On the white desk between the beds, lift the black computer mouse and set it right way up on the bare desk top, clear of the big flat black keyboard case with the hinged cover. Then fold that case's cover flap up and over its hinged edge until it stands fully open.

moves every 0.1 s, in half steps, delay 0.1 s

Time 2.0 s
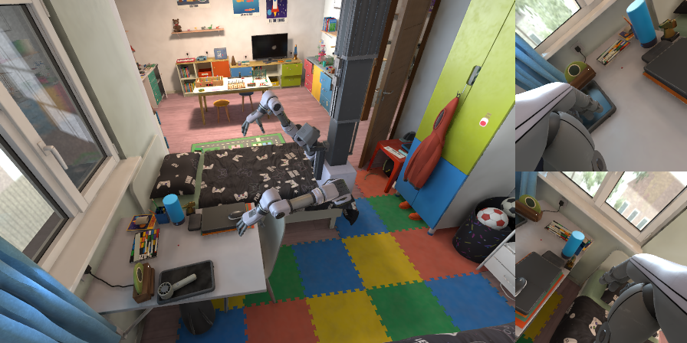C538 R485666562500600500401500489096t515488623i526605624m505606625r484606622l460602603e555681583 L480732437500600500599500511096t515512623i526395624m505394625r484394622l460398603e583686451

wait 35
R500494500 L500494500
R500486500e500486500 L500486500e500486500
R500476500e500476500 L500476500e500476500
R500468500e500468500 L500468500e500468500
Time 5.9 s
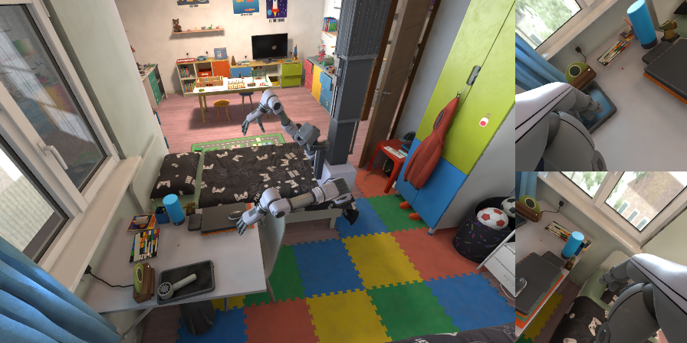C538 R485664562500600500401500489096t515488623i526605624m505606625r484606622l460602603e555680583 L480729437500600500599500511096t515512623i526395624m505394625r484394622l460398603e583685451

R498458499e500462500 L500460500e500460500
R498450499e500456500 L500452500e499454502
R498446499e502452501 L500446500e499454502
R500444500e504452501 L500446500e499454502
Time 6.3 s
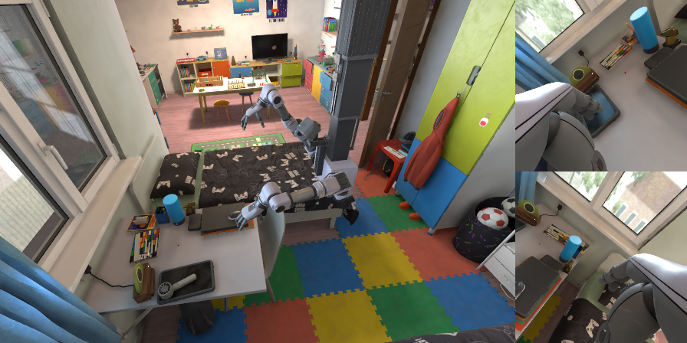C538 R485655562499600500401499489096t515488623i526605624m505606625r484606622l460602603e555672583 L480720437500600500599500511096t515512623i526395624m505394625r484394622l460398603e583677451

R498446499e502452501 L500450500e499454502
R498450499e502454501 L500452500e499456502
R498450499e500454500 L500454500e500454500
R498452499e500456500 L500456500e500456500
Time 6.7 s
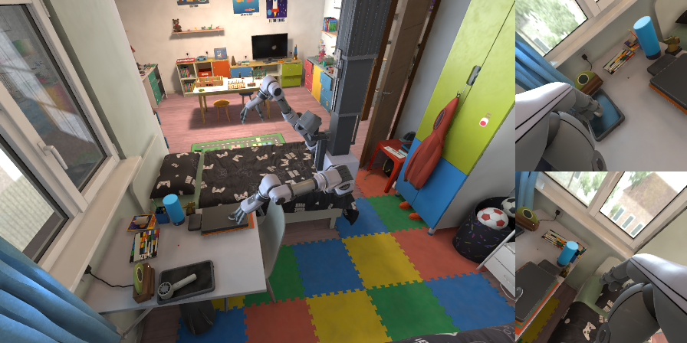C538 R486644563499600499401499489096t515488623i526605624m505606625r484606622l460602603e556661583 L480709437500600500599500511096t515512623i526395624m505394625r484394622l460398603e583667451

R496452499e500454500 L500454500e500454500
R496452499e500454500 L500454500e500454500
R499452497e500456500 L500456500e500456500
R499452497e500456500 L500454500e500456500
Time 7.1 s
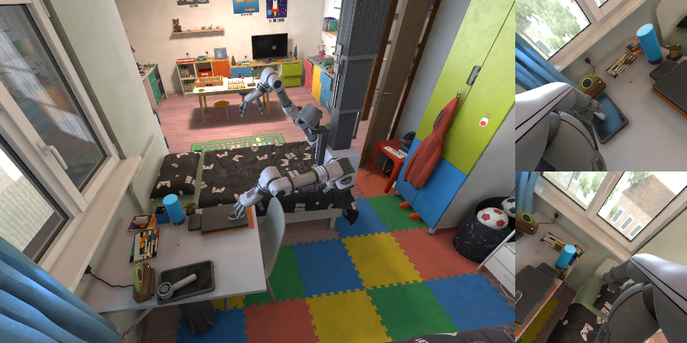C538 R485634563499600500401499489096t515488623i526605624m505606625r484606622l460602603e555651583 L480699437500600500599500511096t515512623i526395624m505394625r484394622l460398603e583657451

R498452499e500456500 L500454500e500456500
R498450499e500454500 L500454500e500454500
R498448499e502454501 L500452500e499454502
R498448499e502454501 L500452500e500454500
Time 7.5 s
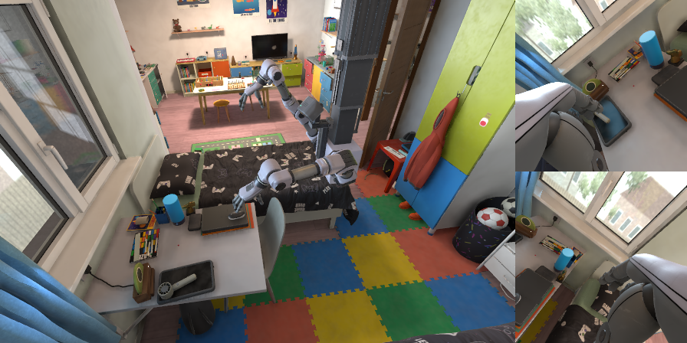C538 R485624563499600500401499489096t515488623i526605624m505606625r484606622l460602603e555642583 L480690437500600500599500511096t515512623i526395624m505394625r484394622l460398603e583647451

R498450499e502454501 L500452500e499456502
R498452499e500456500 L500456500e500456500
R498452499e500456500 L500456500e500456500
R498450499e500454500 L500454500e500456500
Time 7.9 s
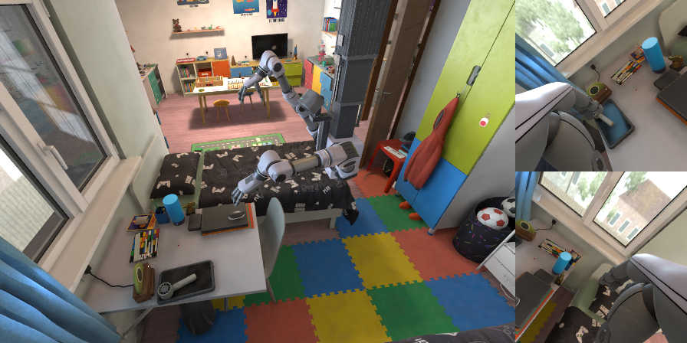C538 R486614563499600500401499489096t515488623i526605624m505606625r484606622l460602603e555631583 L480680437500600500599500511096t515512623i526395624m505394625r484394622l460398603e583637451

R498450499e502454501 L500452500e500454500
R496452499e500454500 L500454500e500456500
R498454499e500456500 L500456500e500456500
R499458497e498456499 L500460500e501456498
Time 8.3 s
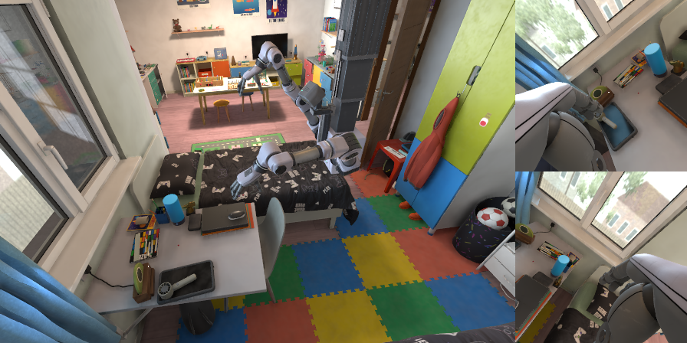C538 R485604563499600500401499489096t515488623i526605624m505606625r484606622l460602603e555621583 L480669437500600500599500511096t515512623i526395624m505394625r484394622l460398603e583627451

R499464497e499460497 L500468500e501460498
R498474499e500470500 L500476500e501472498
R500486500e500484500 L500486500e500484500
R502494501
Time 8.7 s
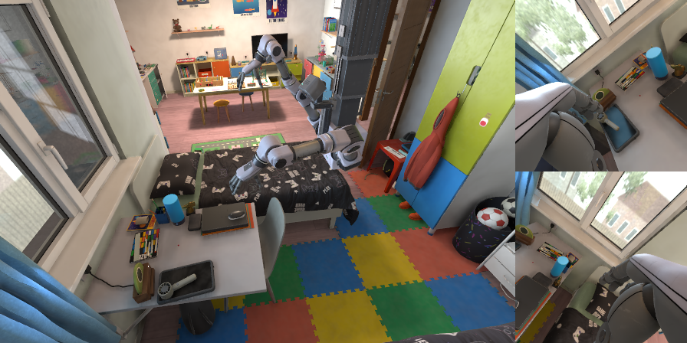C538 R485597562500600500401500489096t515488623i526605624m505606625r484606622l460602603e555613583 L480663437500600500599500511096t515512623i526395624m505394625r484394622l460398603e583618450

hold
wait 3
L500498500
hold
hold
